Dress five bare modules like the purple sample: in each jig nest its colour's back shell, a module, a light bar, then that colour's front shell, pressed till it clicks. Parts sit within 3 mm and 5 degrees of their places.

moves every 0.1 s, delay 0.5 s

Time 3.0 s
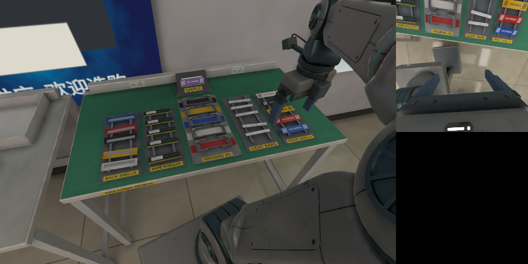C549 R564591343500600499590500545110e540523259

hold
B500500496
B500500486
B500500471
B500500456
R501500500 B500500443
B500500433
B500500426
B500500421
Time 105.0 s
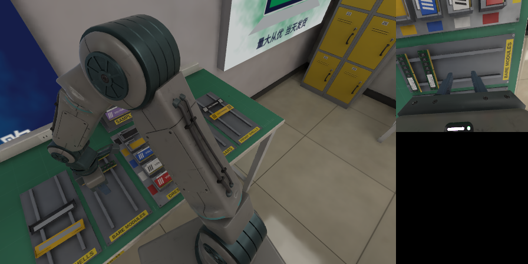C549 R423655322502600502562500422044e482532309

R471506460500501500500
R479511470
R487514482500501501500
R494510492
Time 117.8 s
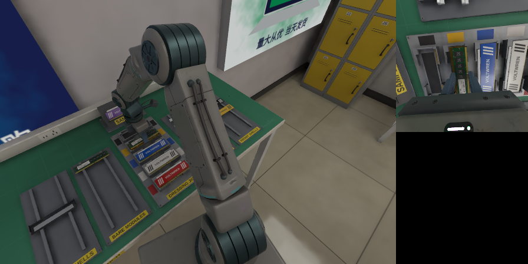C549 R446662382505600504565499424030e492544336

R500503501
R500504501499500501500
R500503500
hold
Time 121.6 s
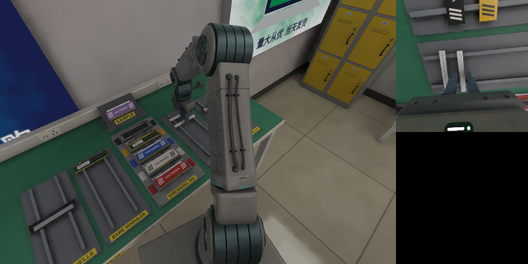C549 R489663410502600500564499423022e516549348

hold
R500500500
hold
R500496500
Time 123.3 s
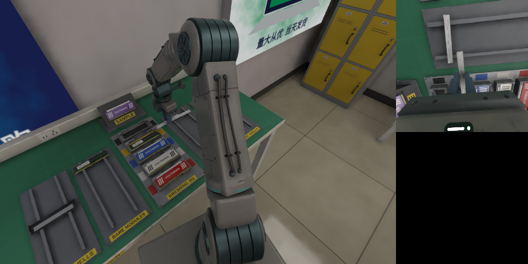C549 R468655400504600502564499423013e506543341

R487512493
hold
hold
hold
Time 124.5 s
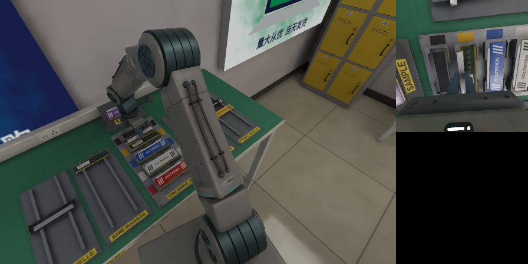C549 R442660387506600505565500424013e489546338

R501504501496500504500
R501502501497500503500
hold
hold
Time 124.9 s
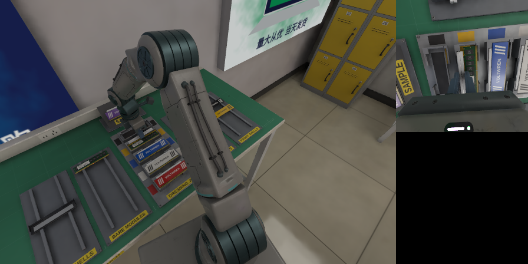C549 R442663387506600505565500424013e488547338

hold
R500500500500500500510
R500500500500500500507
hold
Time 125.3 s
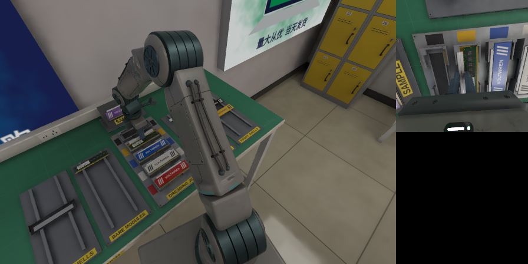C549 R442664387502600501565499424013e491549341

hold
R500496500
R500490500
R506483503
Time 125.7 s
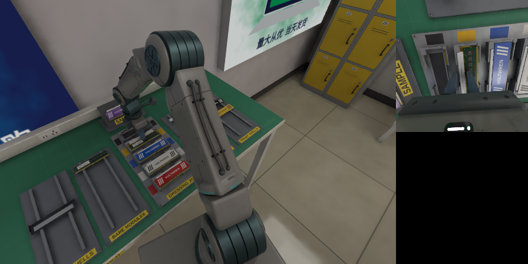C549 R442664387502600501565499424023e491549341

R518479508
R532481514500500500524
R544487519
R550495522
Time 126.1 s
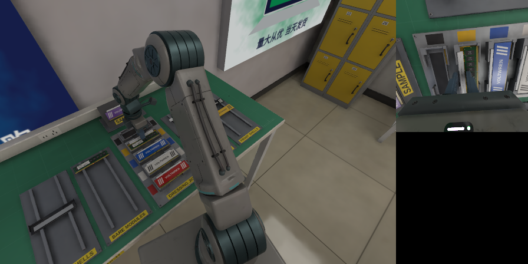C549 R442663387502600501565499424020e491548341

R552499524e529497506
R553500524e529499507
R553500523e528500506
R553500523e527501506
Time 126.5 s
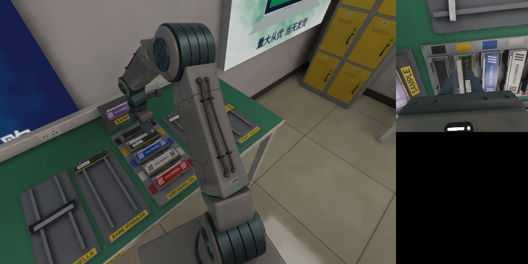C549 R451656390502600501565499424044e496544339

R552500523
R552500524
R552500524
R553500524
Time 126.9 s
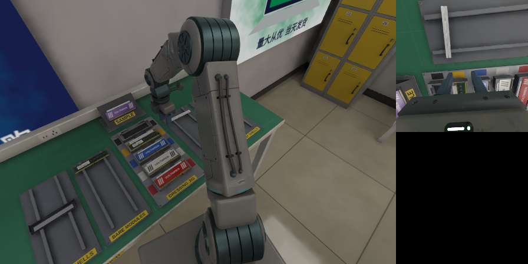C549 R471655400502600500565499424044e507543340

R553500523
R553500523e527510508
R552500523e528512508
R551502523
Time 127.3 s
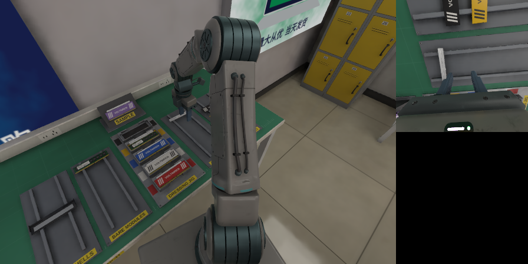C549 R492655409502600500565499424044e518544343

R548505522
R540509518
R528513512
R514512506
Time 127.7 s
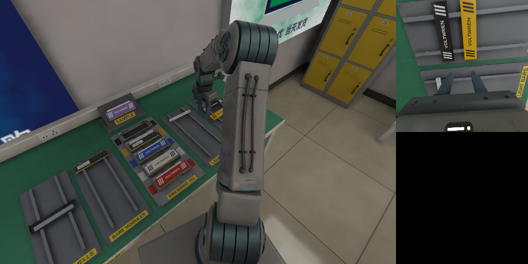C549 R513655418502600500565498424044e528547346

R505507503
hold
hold
hold
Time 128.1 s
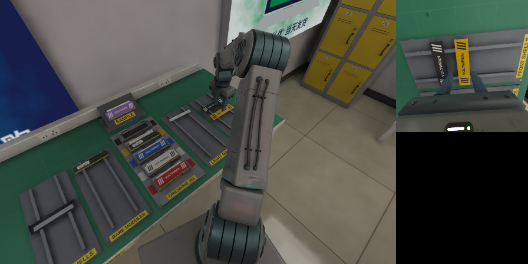C549 R531658426502600499565498424044e537553350

R500506500
R500513500
R500515499
R499512499
R500507500
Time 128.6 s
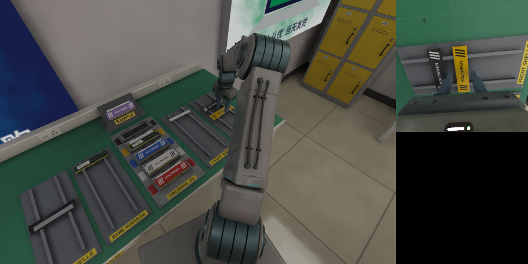C549 R533660427502600500565498424044e538556352

hold
hold
hold
R500499499500500500481
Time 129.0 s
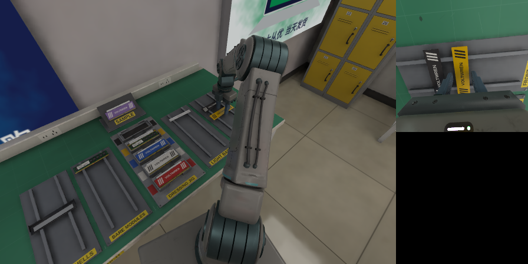C549 R533665427502600499565498424044e538557353

hold
R500500500
hold
R499496500
R499488500
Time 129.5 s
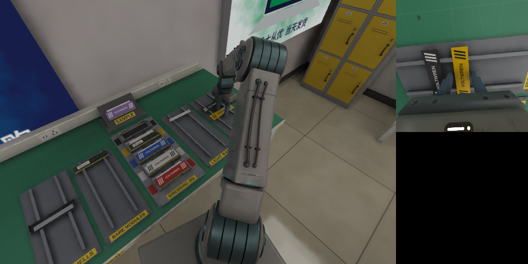C549 R534666427502600500565498424044e538558354

R494480497
R485475492
R471478485
R458485479e484480486
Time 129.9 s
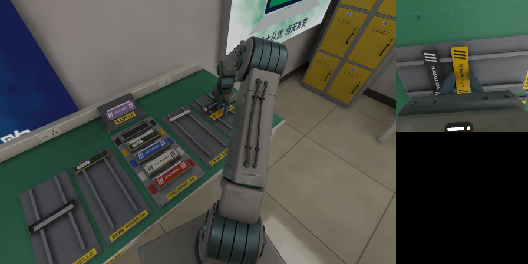C549 R533666427502600499565498424034e538558354

R450494475
R449498474
R448499474
R448500474
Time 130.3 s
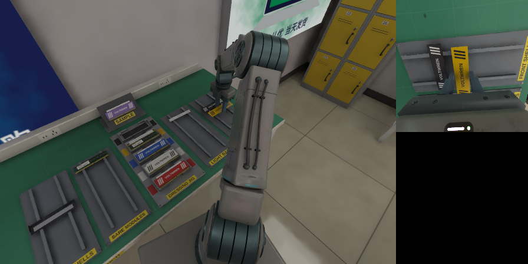C549 R530658425502600500565499424034e537554351

R448500474
R449500474
R449499474e478494492
R449500474
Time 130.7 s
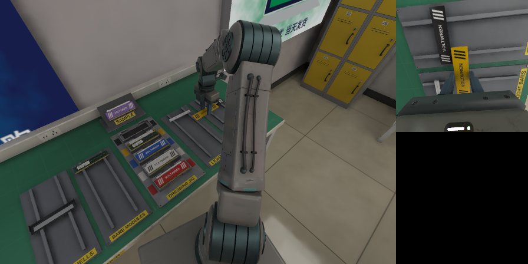C549 R508656414502600500565498424034e526546345

R449500474
R448500474
R448500474
R449500474500500501500
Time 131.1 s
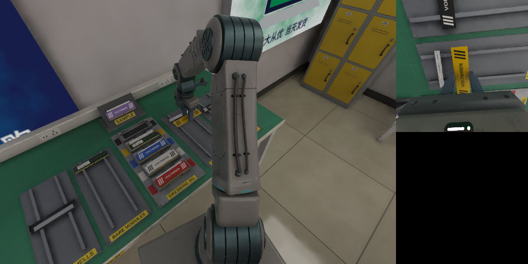C549 R490656405502600500565499424034e518543342

R451502475e477503496
R453505476e477505498
R462511481e479508501
R474515487
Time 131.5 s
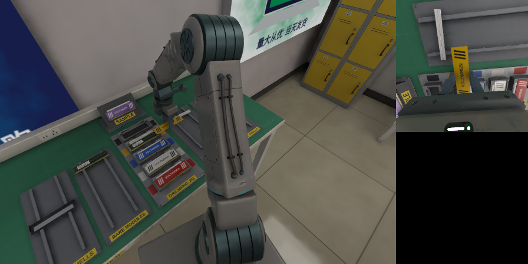C549 R469656395502600500565499424034e509541339

R487513493
R495507497
hold
hold
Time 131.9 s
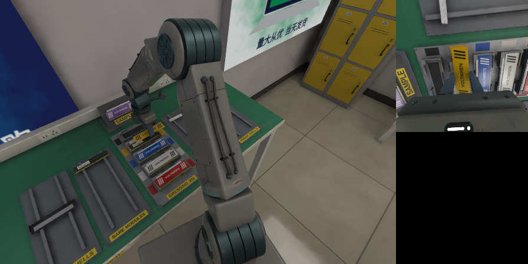C549 R450657385501600500565499424034e499542337

hold
hold
R501502501
R501505501
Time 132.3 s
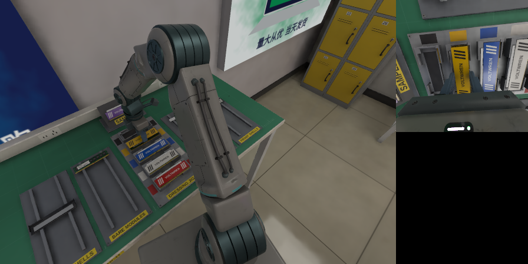C549 R445661383501600501565500424034e494545338

R501506501
R501504500
R501503500
R500503500
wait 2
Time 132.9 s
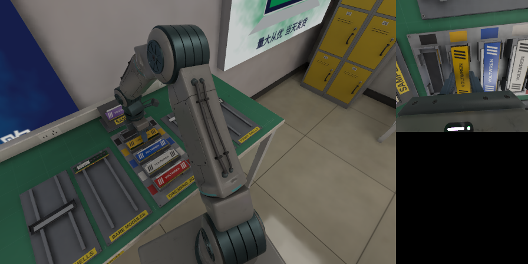C549 R445662383501600501565500424034e493545338

hold
R500500500500500499510
R500500500500500499507
R500500500500500500500
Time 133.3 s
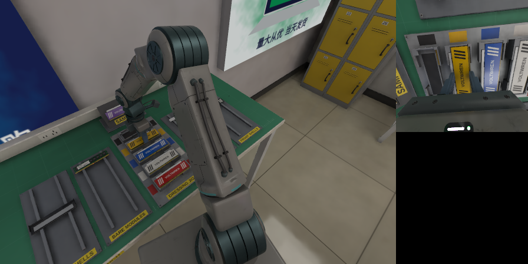C549 R445664383501600501565500424034e493546339

hold
R500499500
R500496500
R500495500
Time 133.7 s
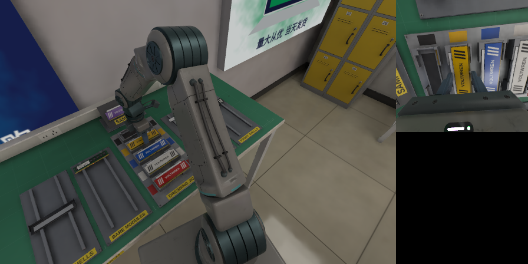C549 R445664383502600501565499424044e493546339

R500496499
R500498500
R500499500
hold
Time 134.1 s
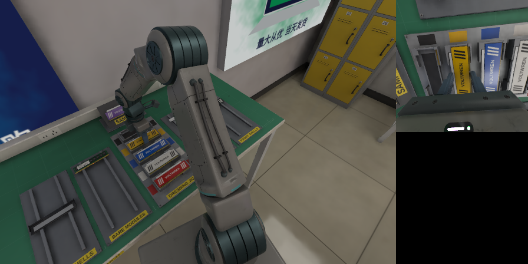C549 R445663383502600501565500424041e493546339

R500500500500500500473
R500500500
hold
hold
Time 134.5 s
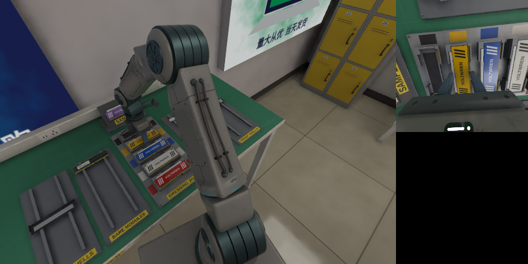C549 R445662383502600501565500424041e493545338

hold
R500503500
R500507500
R500510500
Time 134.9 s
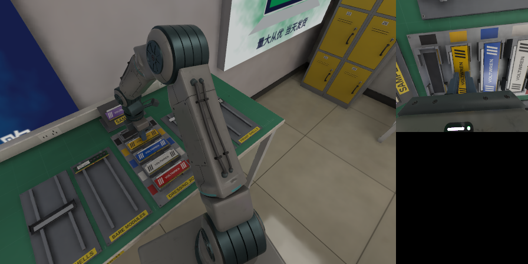C549 R445662383502600501565500424014e493545338

R500511500
R500512500
R500513500
hold
hold
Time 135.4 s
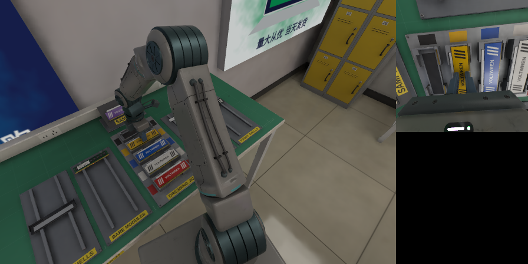C549 R445663383502600501565500424014e493546339

R500500500
R499489498
R493480489
R485476478500500500530
R475483467
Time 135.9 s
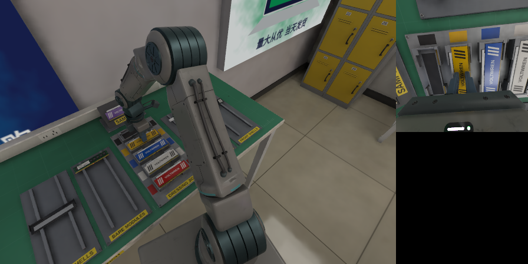C549 R445664384501600501565500424014e492546339

R469491459e487492482
R467497454e484494483
R466498454e482496483
R466500454e480498483
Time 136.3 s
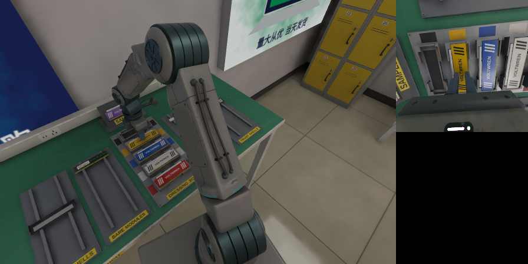C549 R443659380501600501565500424017e493544336

R466500454e480500483
R466500455e480501484
R466500455e480502484
R466500454e479503484
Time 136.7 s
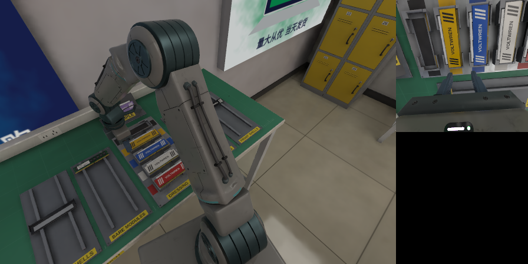C549 R429655362502600501565500424044e486540327

R467500454
R467500454
R466500455
R466500455
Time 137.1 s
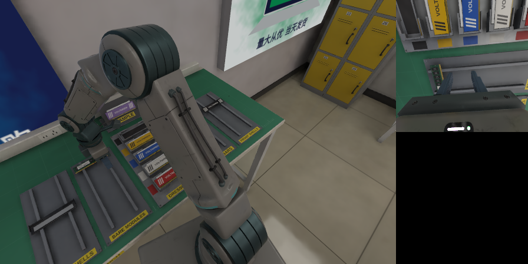C549 R416655344501600501565500424044e478540320

R467501455
R468503457
R471507460e477514486
R478511471e481514491
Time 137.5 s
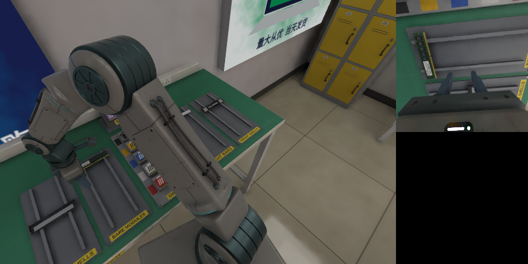C549 R404655328501600501565500424044e472541315

R487514482e486512495
R494510493e492507498
hold
R500499500
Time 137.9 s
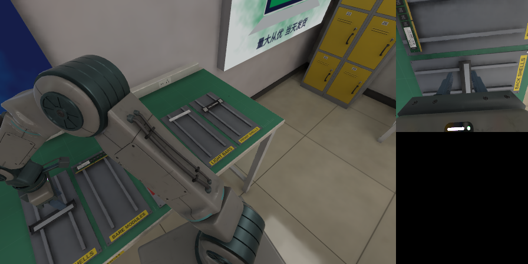C549 R391656311501600501565500424044e462545307

hold
hold
R500507500
R501513500
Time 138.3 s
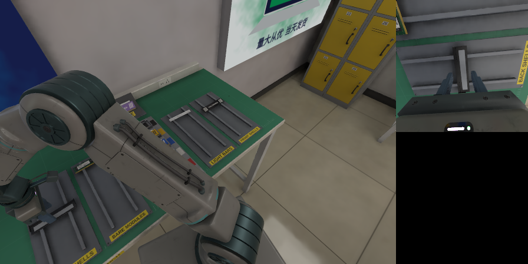C549 R386660304501600501565500424044e456550305

R501516500
R500512500
R500507500
hold
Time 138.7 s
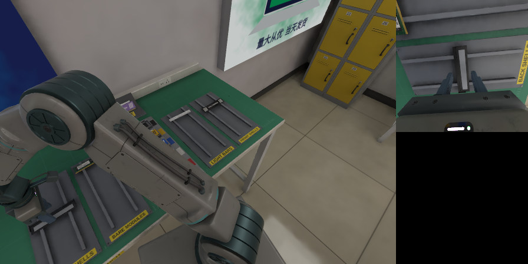C549 R386660304501600501565500424044e456549305

hold
R500500500500500500481
hold
hold
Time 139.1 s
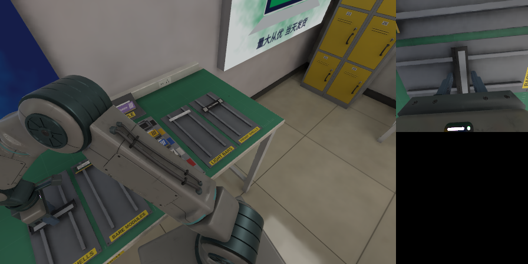C549 R386666304501600501565500424044e454552305

hold
R501498500
R501492500
R501484502
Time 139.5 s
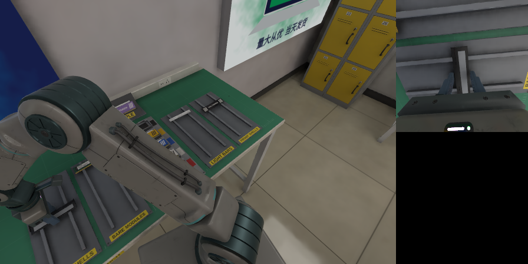C549 R386666304501600501565500424034e454552305

R506476511
R512473523
R520480537
R524489548
R526496554e522494525
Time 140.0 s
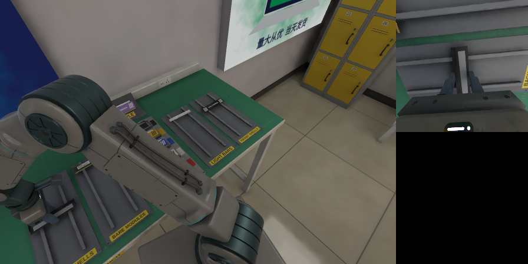C549 R386664304501600501565500424034e454551305

R527499554e521496526
R528499554
R528500554
R527500554
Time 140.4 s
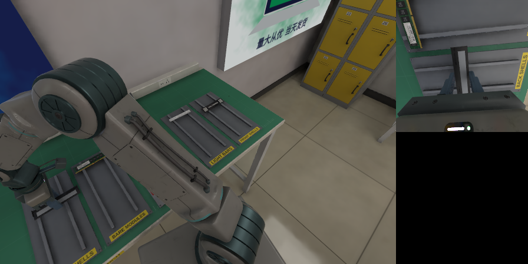C549 R392655317501600501565500424034e463545309

R527500554
R527500554
R528500554
R528500554e518506524
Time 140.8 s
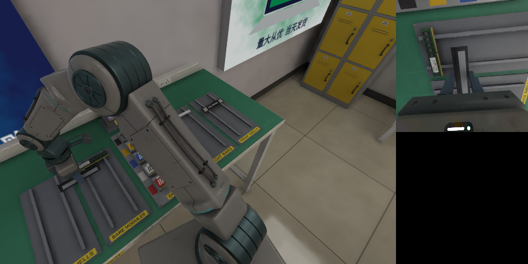C549 R402655336501600501565500424034e469544317

R527500554e518508525
R527500554
R527501554
R527504552
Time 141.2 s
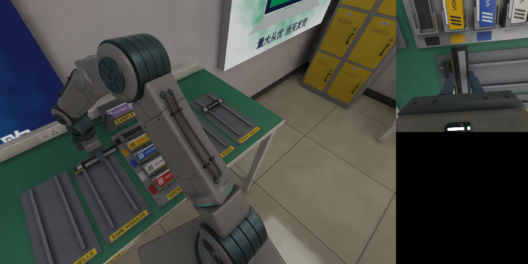C549 R413655357502600501565500424034e476544325

R525508547
R518513535
R510516521
R504512509
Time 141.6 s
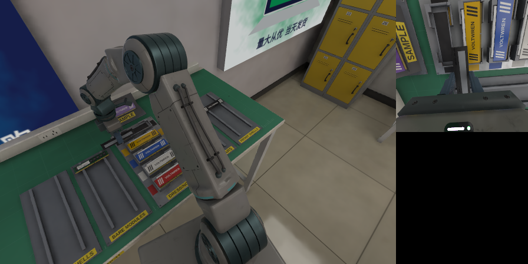C549 R424655379502600500565499424034e483548335

hold
hold
hold
hold
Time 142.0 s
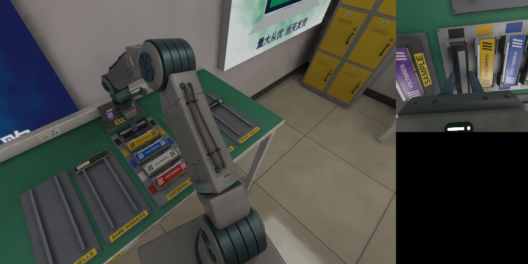C549 R433659395502600500565499424034e487553343

R500504500
R501507500
R501510500
R500510500
R500508500
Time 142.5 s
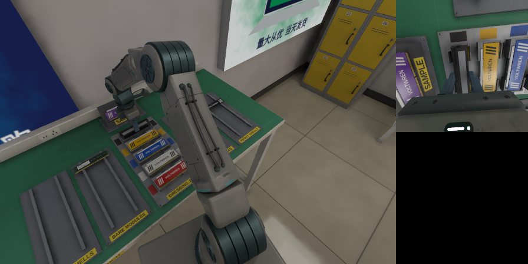C549 R433661397502600501565499424034e487555345

R500506500
hold
hold
hold
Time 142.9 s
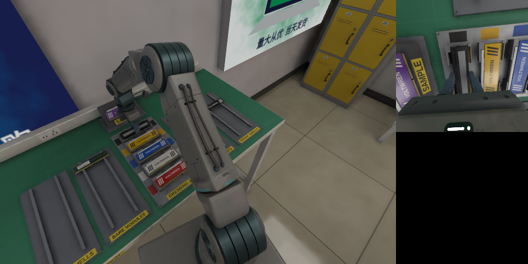C549 R434664397502600501565499424034e486556346

R500500500500500500510
R500500500500500500507
hold
hold
R500495499
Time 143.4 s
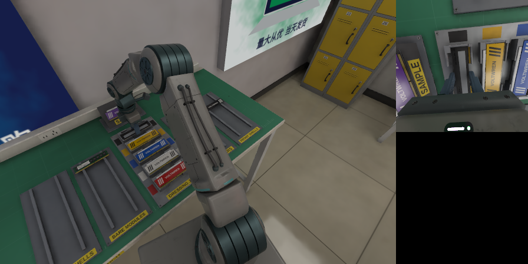C549 R434666397502600501565499424034e486557347

R500485500
R496477495
R488475486e501488489
R477480473
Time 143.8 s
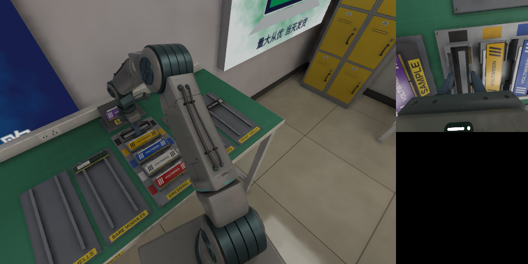C549 R433666397502600501565500424041e486557346

R468488464
R464495458
R463499456
R463499456
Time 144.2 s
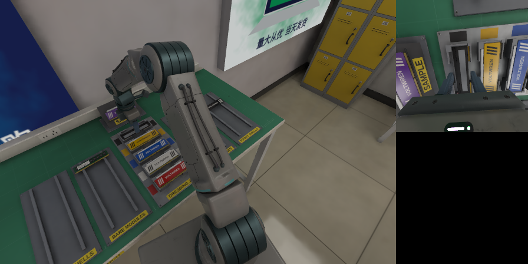C549 R433661396502600501565500424041e486555345

R462500456500499500500
R463502458e480503487
R465505460
R473509468
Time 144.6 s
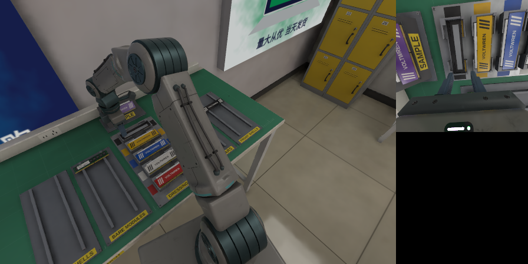C549 R422655384502600501565500424041e482551338

R481513477
R490512488
R495507495
R499501499
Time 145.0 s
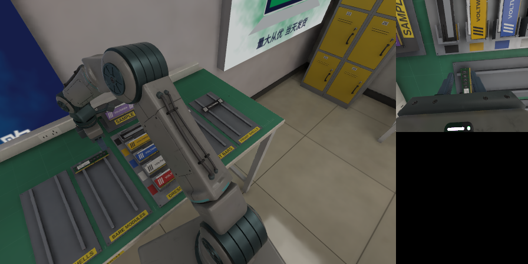C549 R407655366502600501565500424041e473551331

hold
hold
hold
R500500500
